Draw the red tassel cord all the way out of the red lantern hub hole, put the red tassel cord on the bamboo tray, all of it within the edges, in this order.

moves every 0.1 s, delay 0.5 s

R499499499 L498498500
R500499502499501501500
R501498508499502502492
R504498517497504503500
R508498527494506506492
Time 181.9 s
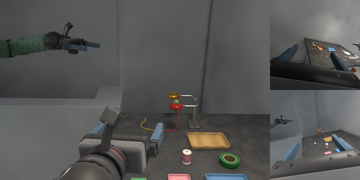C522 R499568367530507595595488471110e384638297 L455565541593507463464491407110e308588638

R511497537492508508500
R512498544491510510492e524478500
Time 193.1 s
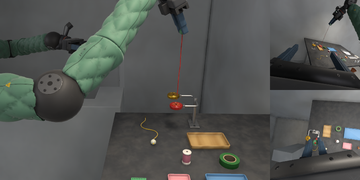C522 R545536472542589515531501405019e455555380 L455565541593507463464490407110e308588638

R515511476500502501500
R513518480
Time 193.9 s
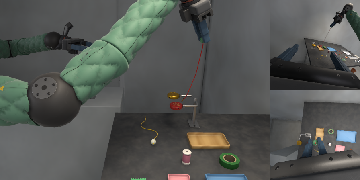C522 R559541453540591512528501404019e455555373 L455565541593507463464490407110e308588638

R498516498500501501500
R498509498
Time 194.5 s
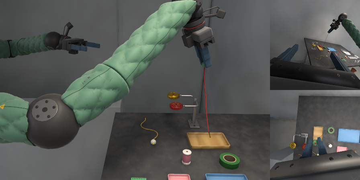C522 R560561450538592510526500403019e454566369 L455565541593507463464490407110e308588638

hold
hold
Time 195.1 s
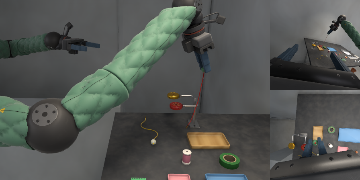C522 R560564450538592510525500403019e454567369 L455565541593507463464490407110e308588638

hold
hold
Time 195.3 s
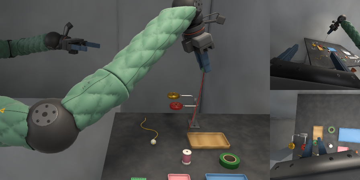C522 R560564450538592510525500403019e454567369 L455565541593507463464490407110e308588638

hold
hold
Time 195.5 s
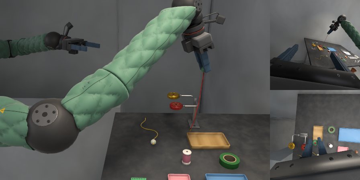C522 R560564450538592510525500403019e454567369 L455565541593507463464490407110e308588638

hold
hold
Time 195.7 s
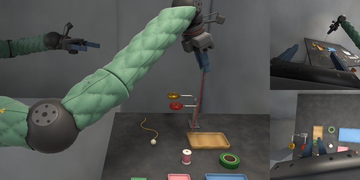C522 R560564450538592510525500403019e454567369 L455565541593507463464490407110e308588638

hold
hold
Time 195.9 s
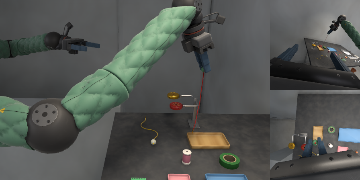C522 R560564450538592510525500403019e454567369 L455565541593507463464490407110e308588638

hold
hold
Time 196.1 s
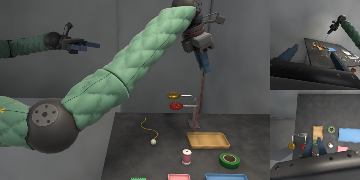C522 R560564450538592510525500403019e454567369 L455565541593507463464490407110e308588638

hold
hold
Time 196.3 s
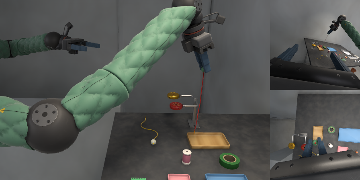C522 R560564450538592510525500403019e454567369 L455565541593507463464490407110e308588638

hold
hold
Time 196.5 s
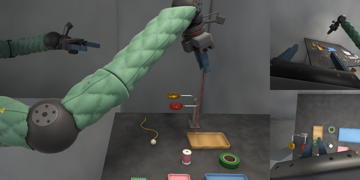C522 R560564450538592510525500403019e454567369 L455565541593507463464490407110e308588638

hold
hold
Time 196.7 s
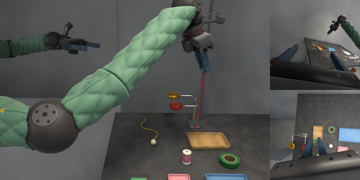C522 R560564450538592510525500403019e454567369 L455565541593507463464490407110e308588638

R499503499e501505510
R500508499
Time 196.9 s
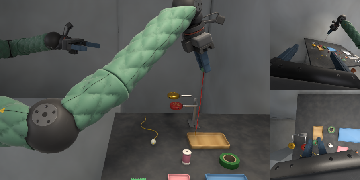C522 R560564450538592510525500403019e454567369 L455565541593507463464490407110e308588638

R506515499
R513516498
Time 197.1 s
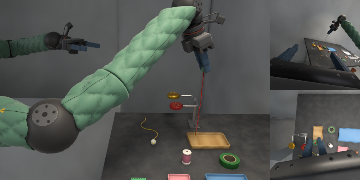C522 R560564450538592510525500403019e454567369 L455565541593507463464490407110e308588638

R520512498
R525506499
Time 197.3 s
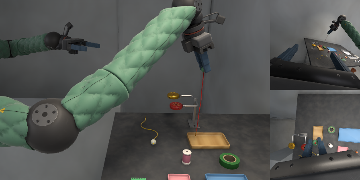C522 R560564450538592510525500403019e454567369 L455565541593507463464490407110e308588638

R526506499
R524511499
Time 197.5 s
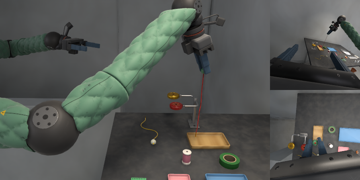C522 R561567450537592510525500403019e454570370 L455565541593507463464490407110e308588638

R521517498
R517520498
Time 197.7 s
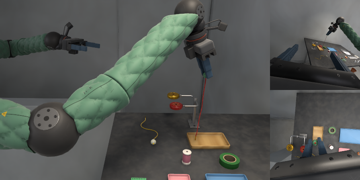C522 R565571450537592510525500403019e454570372 L455565541593507463464490407110e308588638

R512524498
R508527499
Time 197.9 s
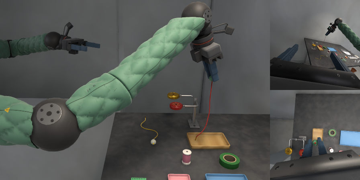C522 R569572450537592510525500403019e455568374 L455565541593507463464490407110e308588638

R504528499
R499527499500500500500
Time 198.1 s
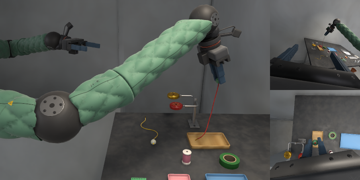C522 R575574450537592510525500403019e455566378 L455565541593507463464490407110e308588638

R494527499
R490527499e496524502
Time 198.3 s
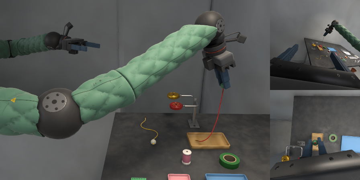C522 R580580450537592510525500403019e455567382 L455565541593507463464490407110e308588638

R486525499
R483525500
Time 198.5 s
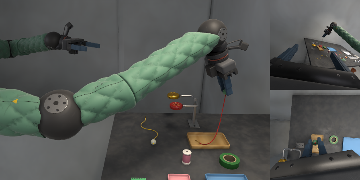C522 R581585450537592510525500403019e455568382 L455565541593507463464490407110e308588638

R483524499
R483524499
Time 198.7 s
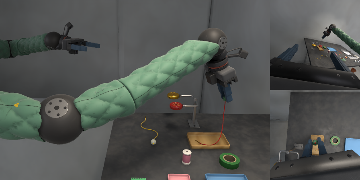C522 R581593450537592510525500403019e454574381 L455565541593507463464490407110e308588638

R482524499
R481523499
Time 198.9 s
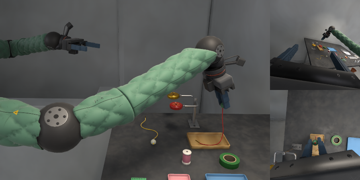C522 R580598450537592510525500403019e454577380 L455565541593507463464490407110e308588638

R481523500
R482523500
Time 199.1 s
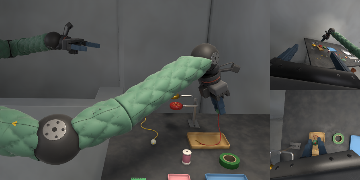C522 R576605450538592510525500403019e452585375 L455565541593507463464490407110e308588638

R485523499
R488521499
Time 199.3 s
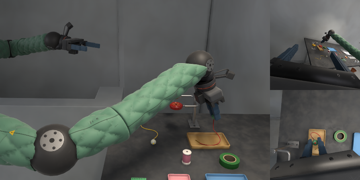C522 R573609450538592510525500403019e452587373 L455565541593507463464490407110e308588638

R492518499
R494514499
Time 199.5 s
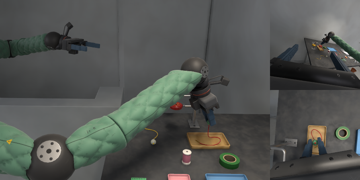C522 R568616450538592510525500403019e449594368 L455565541593507463464490407110e308588638

R496509499
R497505499
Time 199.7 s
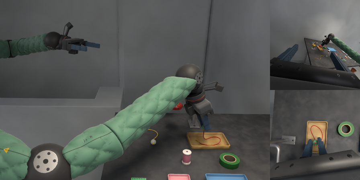C522 R565621450538592510525500403019e448598366 L455565541593507463464490407110e308588638

R498501499
hold
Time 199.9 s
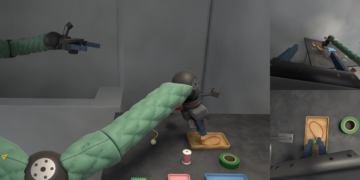C522 R563625450537592510525500403019e447600365 L455565541593507463464490407110e308588638

hold
hold
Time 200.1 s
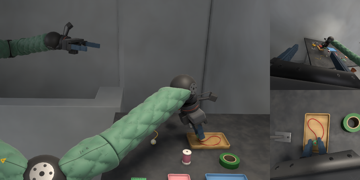C522 R562629450537592510525500403019e446602364 L455565541593507463464490407110e308588638

hold
hold
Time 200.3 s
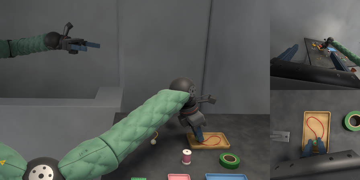C522 R561630450537592510525500403019e446603364 L455565541593507463464490407110e308588638

hold
hold
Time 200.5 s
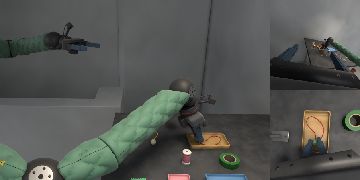C522 R561630450537592510525500403019e446603364 L455565541593507463464490407110e308588638

hold
R499498499500500500517
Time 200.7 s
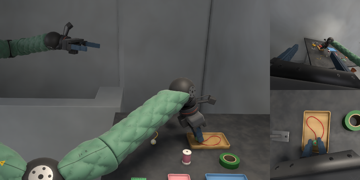C522 R561630450537592510525500403019e446603364 L455565541593507463464490407110e308588638

hold
hold
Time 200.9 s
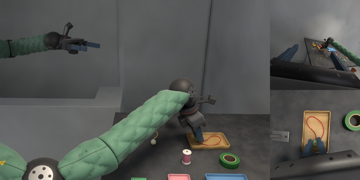C522 R561630450537592510525500403019e446603364 L455565541593507463464490407110e308588638

hold
R499497499
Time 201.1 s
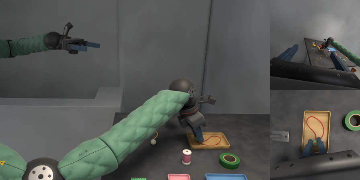C522 R561630450537592510525500403019e446603364 L455565541593507463464490407110e308588638

R498493499
R496487498
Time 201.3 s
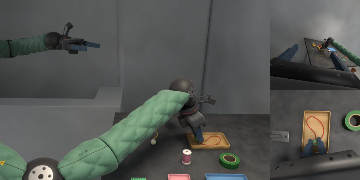C522 R561630450537592510525500403022e446603364 L455565541593507463464490407110e308588638

R493478498
R491470497e503493502
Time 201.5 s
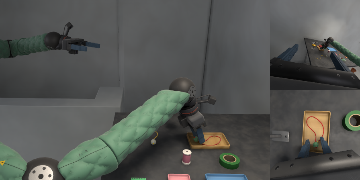C522 R561630450537592510525500403036e446603364 L455565541593507463464490407110e308588638

R489462496e503491501
R487459496
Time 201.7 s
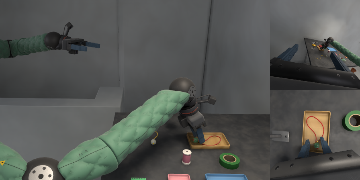C522 R561630450537592510525500403036e446603364 L455565541593507463464490407110e308588638

R487457496
R488457496
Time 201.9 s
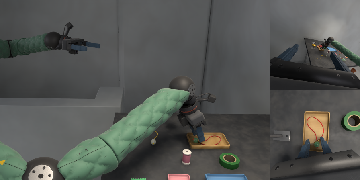C522 R561628450537592510525500403036e446602364 L455565541593507463464490407110e308588638

R489462496
R490467497
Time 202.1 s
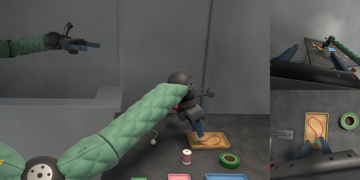C522 R559622450537592510525500403036e446600362 L455565541593507463464490407110e308588638

R493478498
R496486498
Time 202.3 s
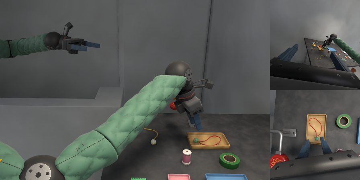C522 R557613449537592510525500403036e447598361 L455565541593507463464490407110e308588638

R498493498
hold
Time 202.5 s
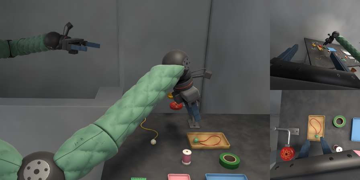C522 R554604448537592510525500403036e448594359 L455565541593507463464490407110e308588638

R499498499
hold
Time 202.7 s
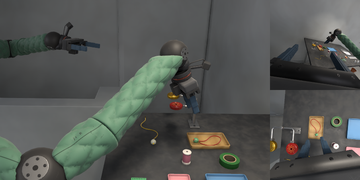C522 R552596448537592510525500403036e449590358 L455565541593507463464490407110e308588638

hold
hold
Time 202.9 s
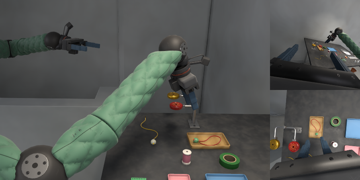C522 R551595448537592510525500403036e449590358 L455565541593507463464490407110e308588638

hold
hold
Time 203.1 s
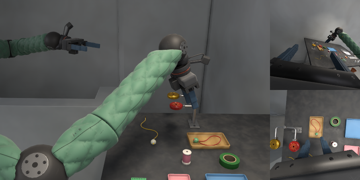C522 R551594448537592510525500403036e449590358 L455565541593507463464490407110e308588638

hold
hold
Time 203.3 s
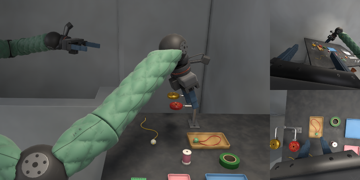C522 R551594448537592510525500403036e449590358 L455565541593507463464490407110e308588638

hold
hold
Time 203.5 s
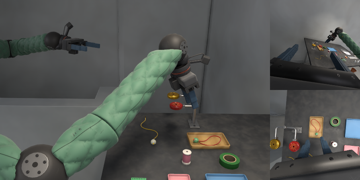C522 R551594448537592510525500403036e449590358 L455565541593507463464490407110e308588638

hold
hold
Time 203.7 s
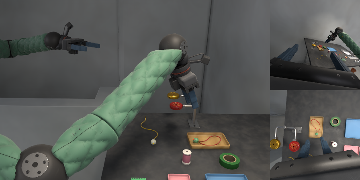C522 R551594448537592510525500403036e449590358 L455565541593507463464490407110e308588638

done
